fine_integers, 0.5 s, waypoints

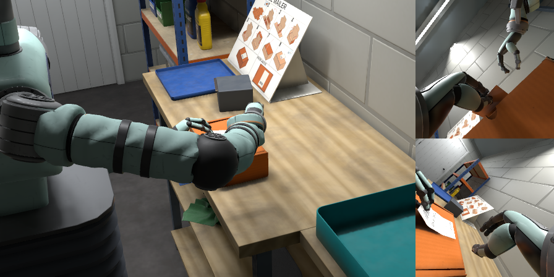R 547 42 1003, 30 51 -80, 43 68 59, 30, tips 13 18 104, 18 60 105, 4 61 106. L 449 135 956, 94 -1 -34, -34 0 -94, 0, tips 13 -37 103, 18 -43 105, 3 -43 105. Base. Camera 126 -1109 1659, 22 85 -49, 96 -29 -7
54691,4212,100294,7778,27367,9074,2990,1259,1803,10422,1768,6040,10548,353,6065,10568,44917,13471,95565,-14560,14704,-10322,0,1331,-3673,10303,1792,-4283,10483,303,-4272,10483,0,0,0

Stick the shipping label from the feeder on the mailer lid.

55163,5446,100291,7499,27401,8923,2956,1274,1847,10498,1764,6047,10570,350,6057,10571,44854,13426,95556,-14539,14711,-10317,0,1728,-6772,8304,1446,-1595,8683,491,-2767,9483,0,4,2
